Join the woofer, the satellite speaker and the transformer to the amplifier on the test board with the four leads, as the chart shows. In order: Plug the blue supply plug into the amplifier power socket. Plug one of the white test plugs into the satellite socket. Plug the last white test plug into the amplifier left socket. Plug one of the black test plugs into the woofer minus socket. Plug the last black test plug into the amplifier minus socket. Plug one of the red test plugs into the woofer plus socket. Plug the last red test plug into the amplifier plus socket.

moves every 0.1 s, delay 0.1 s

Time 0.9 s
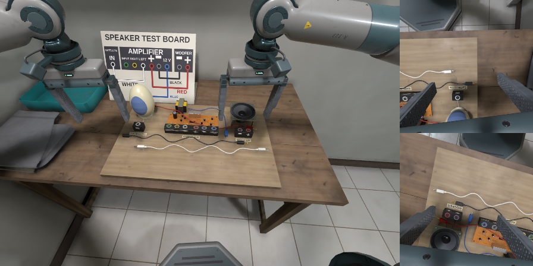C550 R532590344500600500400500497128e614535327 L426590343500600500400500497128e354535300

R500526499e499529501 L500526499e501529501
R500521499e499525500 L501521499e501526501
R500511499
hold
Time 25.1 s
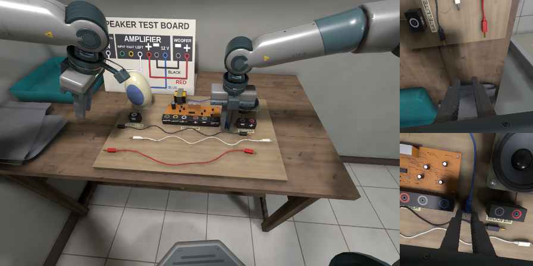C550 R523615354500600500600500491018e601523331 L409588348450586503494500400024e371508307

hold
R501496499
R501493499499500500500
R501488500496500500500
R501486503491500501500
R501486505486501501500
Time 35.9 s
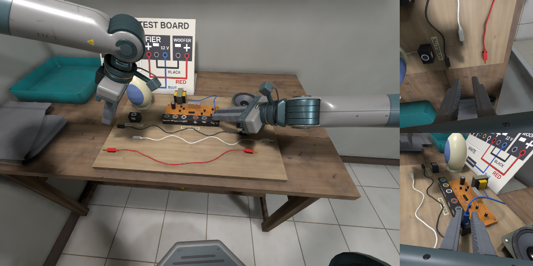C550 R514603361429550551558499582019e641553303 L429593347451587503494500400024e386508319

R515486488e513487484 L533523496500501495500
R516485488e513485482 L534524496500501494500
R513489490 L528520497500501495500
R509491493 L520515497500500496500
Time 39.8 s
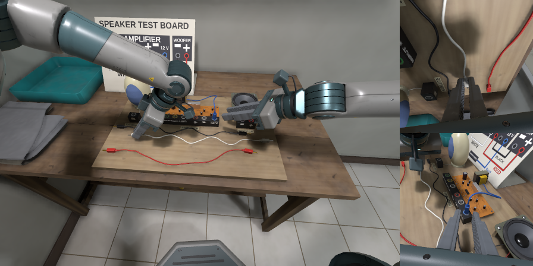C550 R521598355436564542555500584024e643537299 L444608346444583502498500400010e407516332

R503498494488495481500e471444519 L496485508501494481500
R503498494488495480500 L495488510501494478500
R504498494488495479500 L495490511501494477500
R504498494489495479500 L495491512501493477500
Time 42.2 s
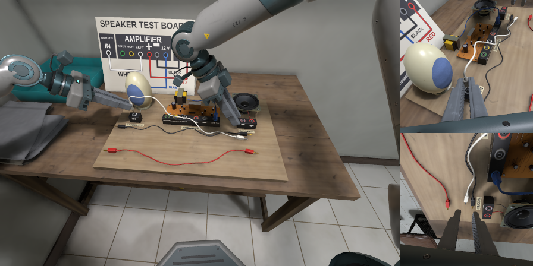C550 R529596346555582486524500597024e562498331 L437599369569565532541500409010e340549279

R502499499500500499500
hold
hold
hold
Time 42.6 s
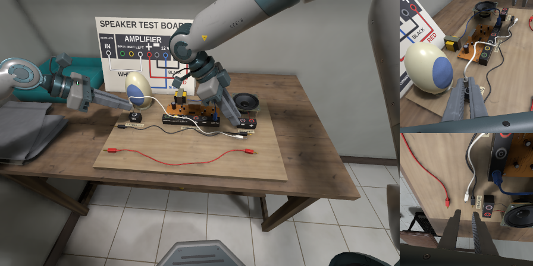C550 R529596346555582486524500597024e561498331 L437599369569565532541500409010e340549279

hold
R502500499 L502498499
R503500499 L503498499
hold
L503499499
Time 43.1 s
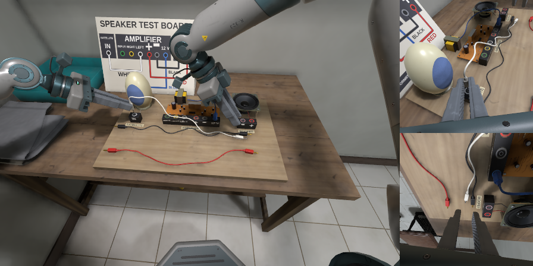C550 R529596346555582486524500597024e561498331 L438598369569565532541500409010e340549279

hold
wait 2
L500501499
L499503499
L499505499
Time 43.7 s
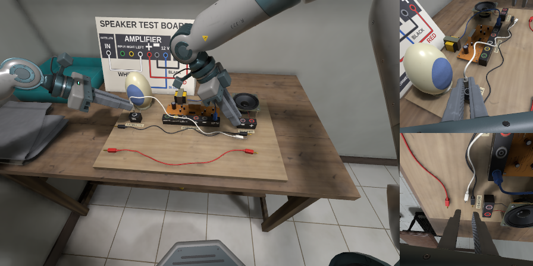C550 R529596346555582486524500597024e562498331 L438599369569565532541500409010e340550279

L499506499
L500507499
L501508499e501501503
L502510499e501501504
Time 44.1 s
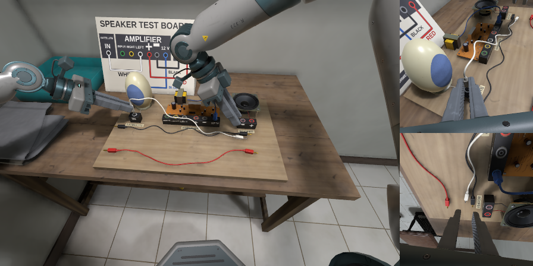C550 R529596346555582486524500597024e562498331 L437602369569565532541500409010e340551279

L502512499500500501500
L503514500499500501500
L503513500
L503513500498500502500
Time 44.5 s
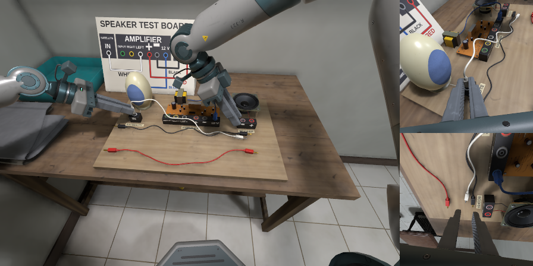C550 R529596347555582486524500597024e562498332 L437604369569564532541501409010e340551280

L503514500
hold
hold
L502506499499500502500
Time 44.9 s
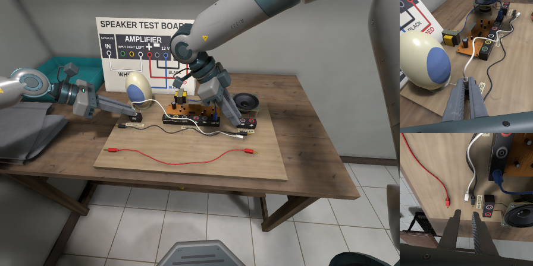C550 R529596347555582486524500597024e561498332 L437605369569565532542500409010e340551281

L501503499500500501500
L501500498500500500500
L500498498500500499500
hold
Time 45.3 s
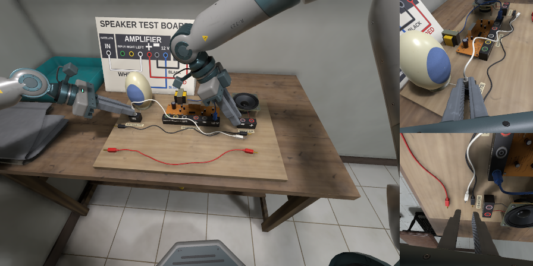C550 R529596347555582486524500597024e561498332 L437605369570564532542500409010e340551279

hold
L501497499
hold
hold
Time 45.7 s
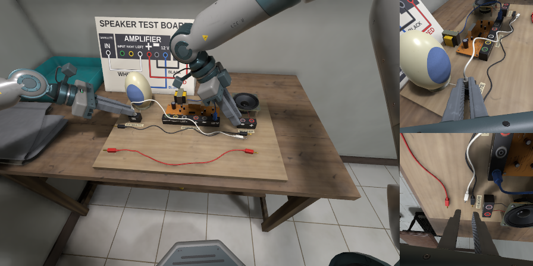C550 R529596346555582486524500597024e562498331 L437605369570564532542500409010e340551279

L501497499500500500510
L501497498500500500508
hold
hold
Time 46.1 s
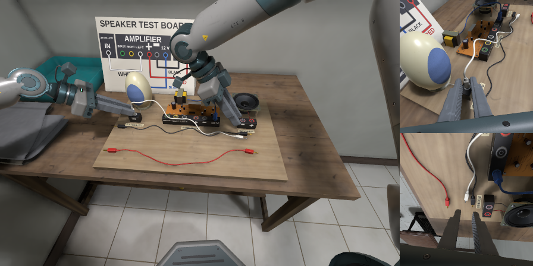C550 R529596346555582486524500597024e562498331 L437604368570564532542500409018e340551279

R504503498500501500492 L500499499
R509508496 L498497498
R517516492500502500500e509506503 L494492496
R526525488500503500500e517512505 L490487494
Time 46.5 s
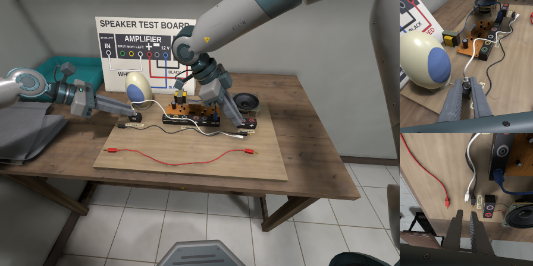C550 R532599345555582485525500597016e563499332 L436604368570564532542500409018e339551278

R528528486500504500500e526522509 L487483492
R525526487e527525510 L485482491
R518518491500502500500 L486484492
R510509495 L490487494
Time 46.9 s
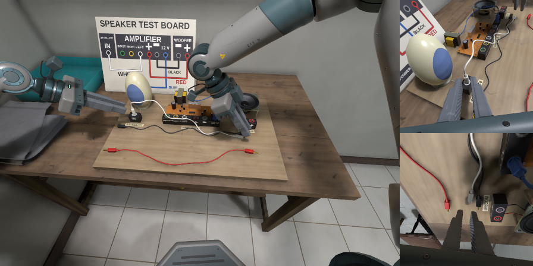C550 R540608341555582483529500596016e571505334 L431598366570564532542500409018e337550273

L493492496
hold
hold
hold
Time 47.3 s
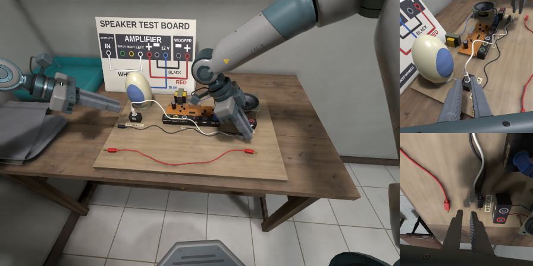C550 R541608341555582483529500596016e572506334 L429596365570564532542500409018e337549271

R501503499
R502507499
R502512500
R502515500500501501500
R501514500
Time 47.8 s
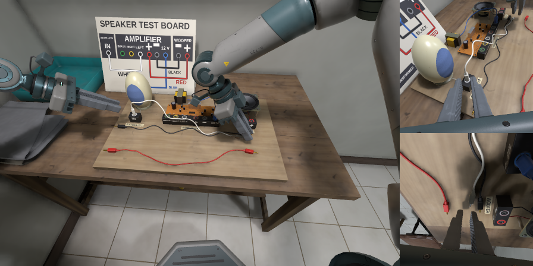C550 R541611341555582483529500596016e572509335 L429596365570564532542500409018e337549272

R501510499
hold
hold
hold
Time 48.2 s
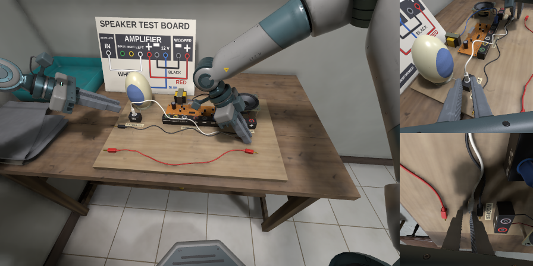C550 R541615341554582482530501595015e572510336 L429596365570564532542500409018e337549272

R501500499501500500484
hold
hold
hold
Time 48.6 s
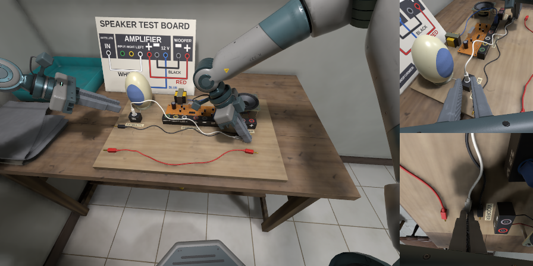C550 R541615341554582483530500595002e572510336 L429596365570564532542500409018e337549272

hold
R500499498
R499499496
R499499494
R499500493
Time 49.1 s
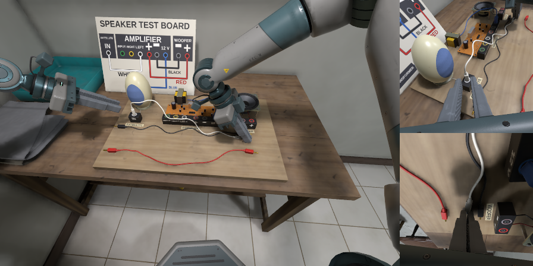C550 R541615340554582483530500595002e572510336 L429596365570564532542500409018e337549271

hold
R500500497500500500522
R501499498
hold
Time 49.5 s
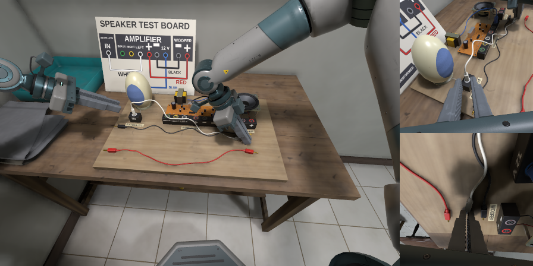C550 R540615339555582483530500595024e571510336 L429596365570564532542500409018e337549271

hold
hold
R501497499
R500494500
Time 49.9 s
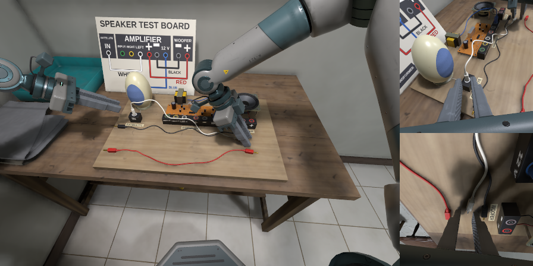C550 R540615339555582483530500595024e572510336 L429596365570564532542500409018e337549272

R496488501
R491484502
R485481503
R482481504
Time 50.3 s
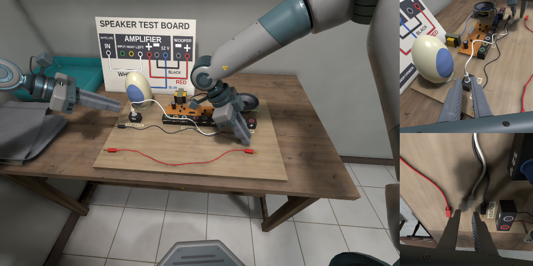C550 R537610340555582483530500595024e570507335 L429596365570564532542500409018e337549272

R482484504
R486488503
R492493502
hold
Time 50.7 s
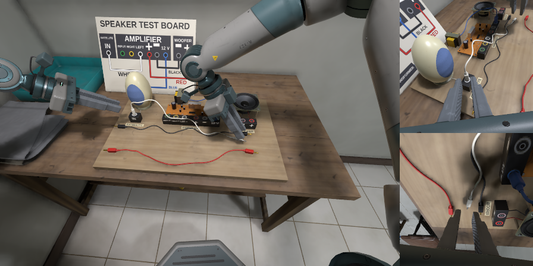C550 R532606341555582483530500595024e566506335 L429597365570564532542500409018e337549272

hold
hold
R500506501500502500494
R500513502499505500500
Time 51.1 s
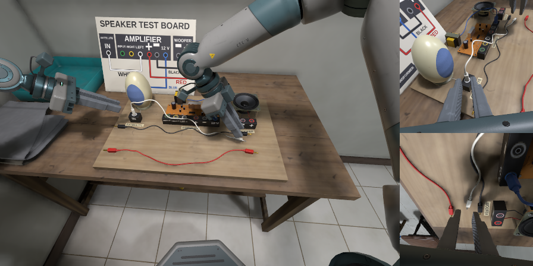C550 R532605342555582483530500595022e566506335 L429596365570564532542500409018e337549272

R500521502499506500500e495516507
R501523501500505500500 L501499499
R501520500
R501513499
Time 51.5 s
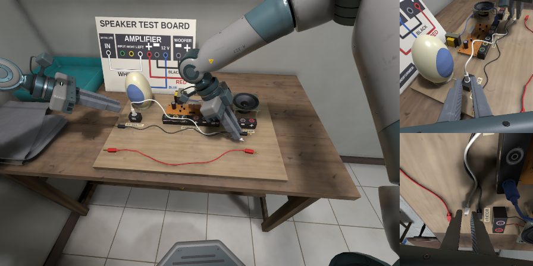C550 R532612342554582479536501593018e564511337 L429596365570564532542500409018e337549271

R500507499
R500503499500500501500
hold
hold
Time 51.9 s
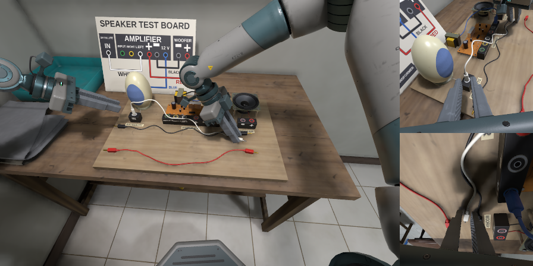C550 R532615343553582479536500593018e564512338 L429596365570564532542500409018e337549271

hold
R501500499500500500482
hold
R501500499
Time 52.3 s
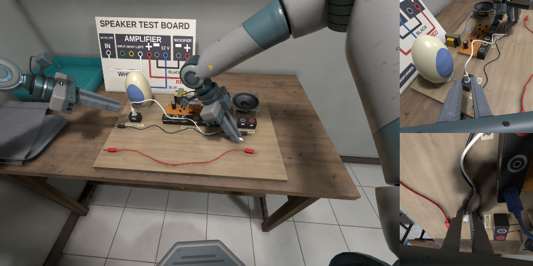C550 R532615343553582479536500593010e564512338 L429596365570564532542500409018e337549271

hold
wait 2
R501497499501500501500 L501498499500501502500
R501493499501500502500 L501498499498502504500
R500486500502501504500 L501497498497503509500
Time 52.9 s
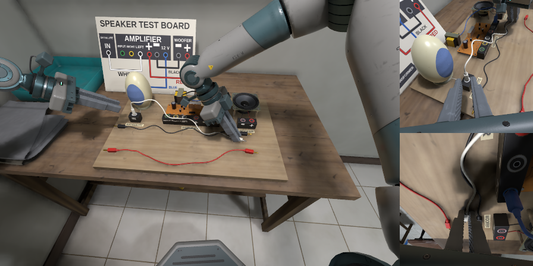C550 R532614342552583480536500593010e565512337 L429596365569566530540500408018e337549272

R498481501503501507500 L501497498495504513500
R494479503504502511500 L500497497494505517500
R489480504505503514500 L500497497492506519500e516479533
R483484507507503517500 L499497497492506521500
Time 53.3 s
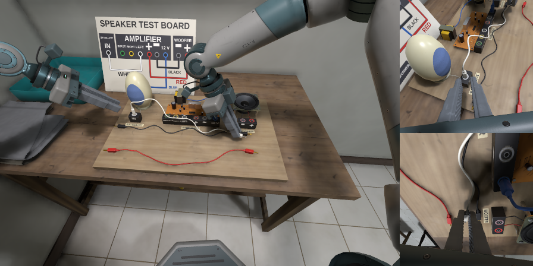C550 R529607344541590483539500592011e572507335 L429596364556580521534500406018e340544280

R479488509508503519500 L499496497492506521500
R477490510509503521500 L499496497493506522500
R476490510509504522500e532496491 L499496497493506522500
R476491510509504522500 L500497497494506522500
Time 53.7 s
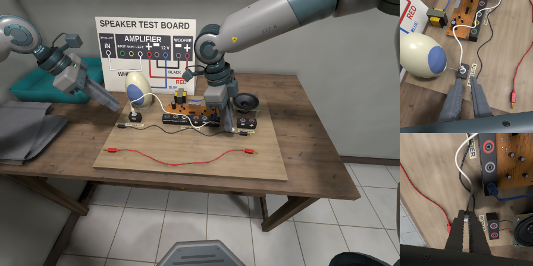C550 R522604347521597491542500591010e582504331 L428595363538592511528500404018e347536291

R476491510510504522500 L500496497494506522500
R475491510510504522500 L499497497494506522500e531473533
R475491510510503521500 L499496498494506522500
R475490510510503521500 L499496497495506523500
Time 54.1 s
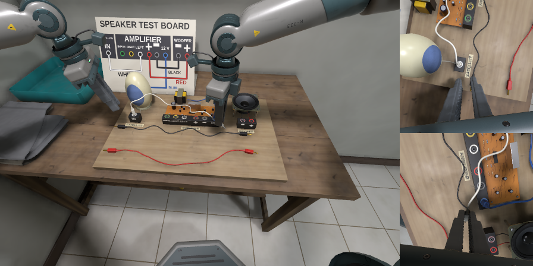C550 R513601351496600502546500589010e593504328 L428594363514599503521500402018e357527302

R476491510511503521500 L499496497496507523500
R476491510511504521500 L500496497496507523500
R476491510511504521500 L500496497496506522500
R475491510511503521500 L499496497497506522500
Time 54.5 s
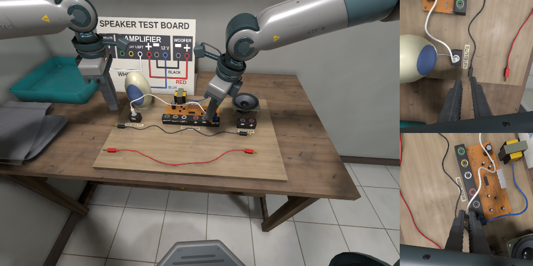C550 R504599355473595516550500587010e601507325 L427593362487599498513500401018e369520311

R475491510512503521500e519515497 L499497497498506522500
R475491510512503521500 L499496497498507523500
R475492510512504521500 L499496496498506523500
R475495509512503521500 L499496497499506521500e541482519
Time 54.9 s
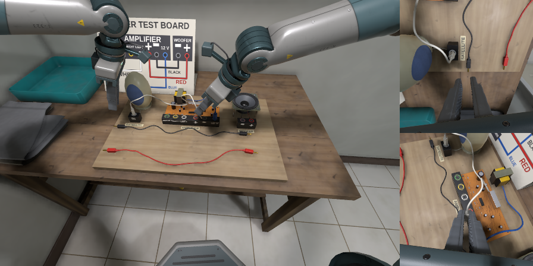C550 R496596359452583530554500584010e607513325 L427592361461592498506500400018e381515319

R475499509512503520500 L500497497499505518500e540478515
R476503508512503519500 L499497498499504514500
R479504508511503517500 L499498498499503510500
R483504506509502514500 L499499499500502506500
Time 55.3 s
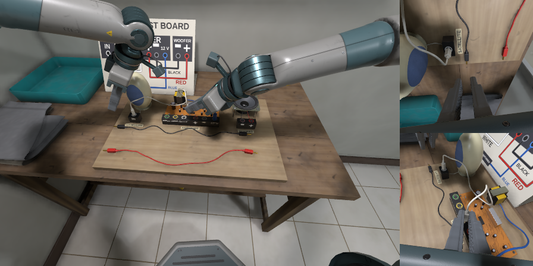C550 R487597363436564544557500582010e611531328 L426592361444583500500500400018e392509322

R488503505507502510500
hold
hold
hold
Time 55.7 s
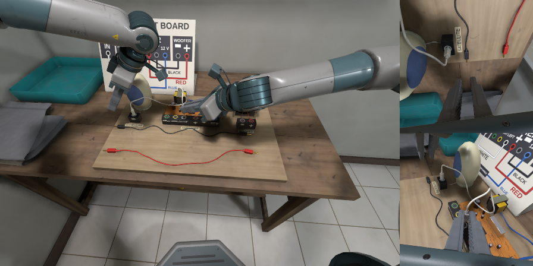C550 R485598364433557547558500581010e612542329 L426592361443582500500500400018e393509323

hold
L500499499
hold
R499499499 L499499499
R498499499
hold
L499499499
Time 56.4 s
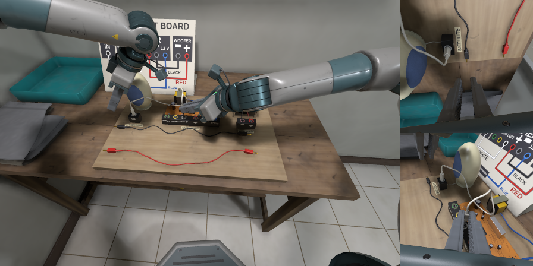C550 R484598364433557548558500581010e612542329 L426592361443582500500500400018e393509323

hold
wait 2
R501502499501500501500
R501504499502500502500
R501506499502500503500
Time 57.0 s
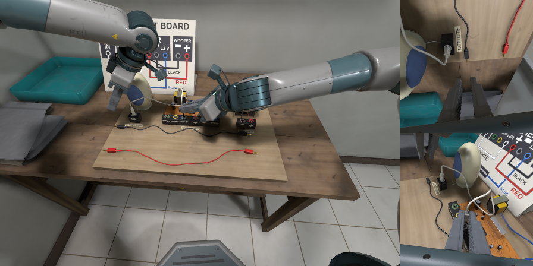C550 R484599364433557548558500581010e613544329 L426592361443582500500500400018e393509323

R501506499e501510499
R500507499e501506500
R500508499500500500500e497505501
R499511499500500499500
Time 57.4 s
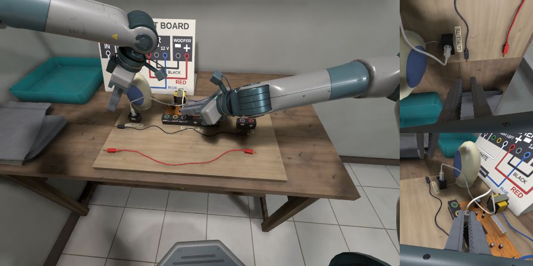C550 R485601364432554549558500581010e613547328 L426592361443582500500500400018e393509323

R499513499499500498500
R499516500
R499516501
R499513500499500498500
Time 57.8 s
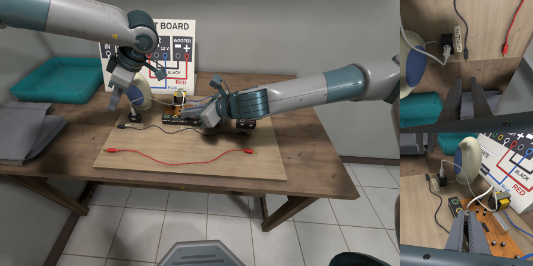C550 R484604365432555548558500582010e613549329 L426592361443582500500500400018e393509323

R498512501
R499509501498500498500
hold
R499506500499500499500
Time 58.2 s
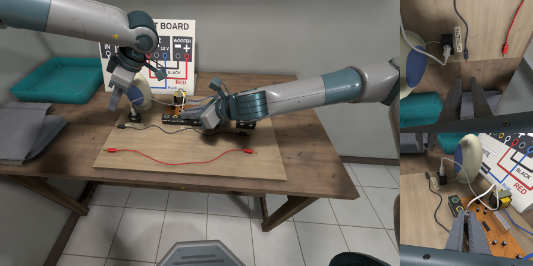C550 R484605365432555548558500582010e613550330 L426592361443582500500500400018e393509324

R500503499500501499500
R500500499500501500500
R501498499
R501498499501500501500
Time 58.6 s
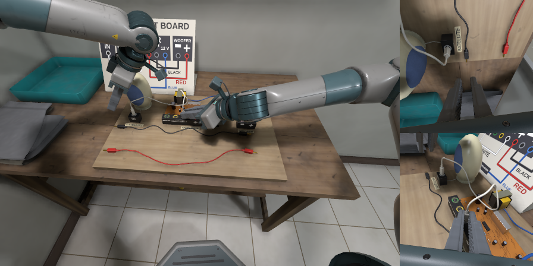C550 R485605364432555549558500581010e613550329 L426592361443582500500500400018e393509323

hold
L500499498
R500497499500500500500
hold
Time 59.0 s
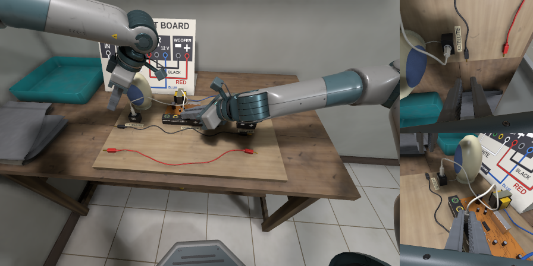C550 R485605364431554549558500582010e614551328 L426592361443582500500500400018e393509323

hold
hold
R501498499501500500510
R501498499501500500508
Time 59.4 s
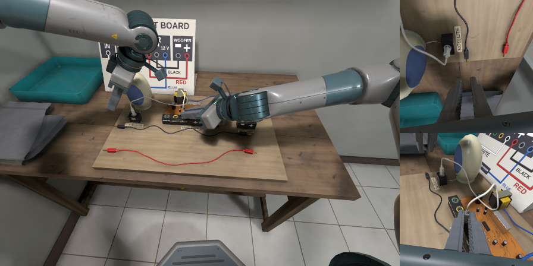C550 R485604364431554549558500582020e614551328 L426592361443582500500500400018e393509323

hold
R500500499
R501498498 L496498500
R503496496 L488496500
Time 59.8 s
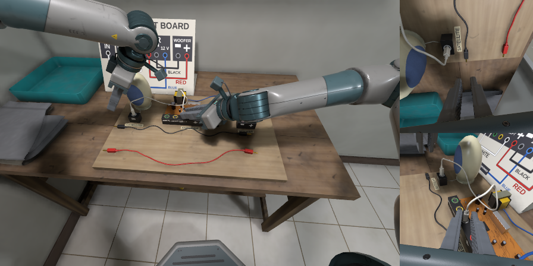C550 R485604364431554549558500582018e614551328 L426592361443582500500500400018e393509323

R507492493e506491496 L475493501
R512488490 L462490502
R517484487499500499500 L458489502
R520483483497499497500 L463491501
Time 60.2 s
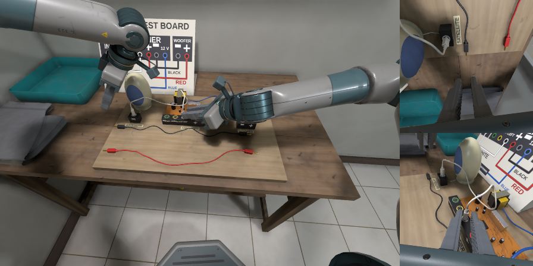C550 R488602362431554549558500582018e617548326 L417590362443582500500500400018e385509318

R522483481495497493507 L474493501
R522485478493495489500e506443487
R522487477491494485500 Le500498498
R521489476490493482500
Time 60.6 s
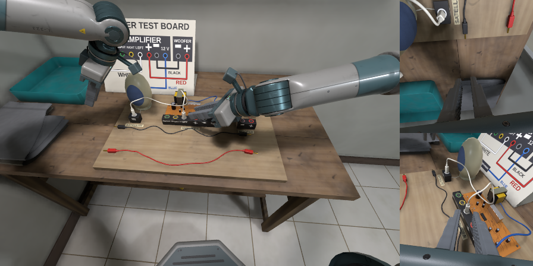C550 R495596356435562543555500584025e621531321 L409588363443582500500500400018e380509315

R521491478489493480500
R522495481489493479500
R522498485489493479500
R522502490490493479500
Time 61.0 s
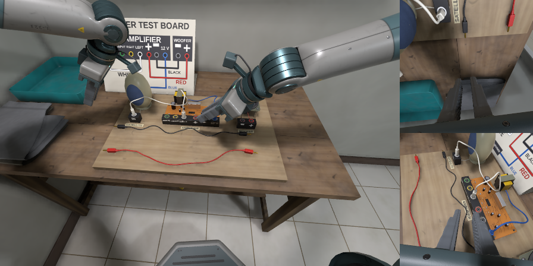C550 R503594348450582527547499588025e616509317 L409588363443582500500500400018e381508315

R522504492490492479500 L500499499
R523505493490492479500
R523505493491492479500
R523505493491493478500
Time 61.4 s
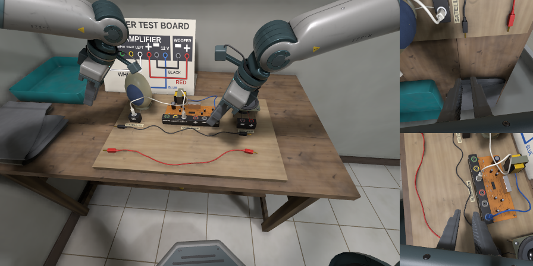C550 R510596346467593515539499592025e608501318 L409588363443582500500500400018e381508315

R522505493492493478500
R522505494493493478500
R523506494494492478500e465490511
R523506495494492478500e463490511
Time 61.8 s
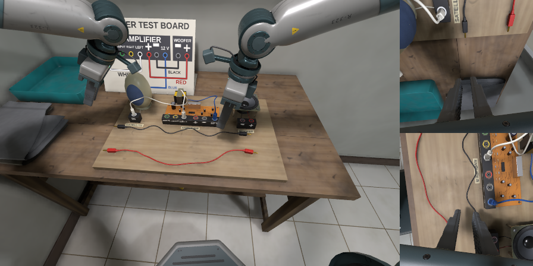C550 R518598344491600503531500595025e598498321 L409588362443582500500500400018e381508315

R523506495494493478500
R523506496495493478500
R524507499496493477500
R524509504496492477500
